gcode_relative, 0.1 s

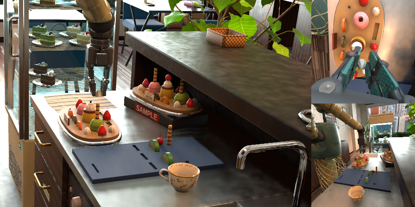R 634 -38 146, 0 -1 -100, 100 7 0, 21. Base. Camera 466 -1687 657, 21 93 -31, 98 -19 8

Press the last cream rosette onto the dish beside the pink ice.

G91 G1 X-13.9 Y17.3 Z-3.5 A0.2 B0.0 C3.8 S10.5
